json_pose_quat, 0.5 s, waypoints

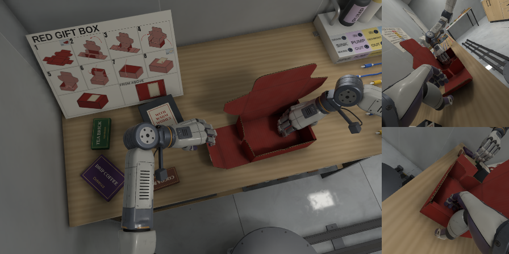R 508 -91 20, 0 -8 -100, -5 100 -8, 67, tips 15 6 125, 20 88 125, 4 88 125, -12 88 122, -27 90 109. L 505 240 98, 2 -32 -95, -4 94 -33, 34, tips 15 -22 124, 21 -71 125, 4 -71 125, -12 -72 121, -28 -74 109. Base. Camera 251 338 921, 36 -9 -93, -23 -97 0
{"right": {"position": [0.508, -0.091, 0.020], "rotation": [0.001, -0.025, 0.999, -0.039], "gripper": 0.067, "thumb": [0.015, 0.006, 0.125], "index": [0.020, 0.088, 0.125], "middle": [0.004, 0.088, 0.125], "ring": [-0.012, 0.088, 0.122], "little": [-0.027, 0.090, 0.109]}, "left": {"position": [0.505, 0.240, 0.098], "rotation": [0.007, -0.020, 0.986, -0.165], "gripper": 0.034, "thumb": [0.015, -0.022, 0.124], "index": [0.021, -0.071, 0.125], "middle": [0.004, -0.071, 0.125], "ring": [-0.012, -0.072, 0.121], "little": [-0.028, -0.074, 0.109]}, "base": [0.000, 0.000, 0.000]}

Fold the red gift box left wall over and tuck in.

{"right": {"position": [0.508, -0.092, 0.009], "rotation": [-0.001, -0.023, 0.998, -0.053], "gripper": 0.072, "index": [0.021, 0.091, 0.125], "middle": [0.003, 0.093, 0.126]}, "left": {"position": [0.506, 0.228, 0.078], "rotation": [0.002, -0.022, 0.986, -0.167], "gripper": 0.025, "thumb": [0.015, -0.026, 0.124], "index": [0.021, -0.066, 0.125], "middle": [0.004, -0.066, 0.125], "ring": [-0.012, -0.067, 0.121], "little": [-0.028, -0.069, 0.109]}}
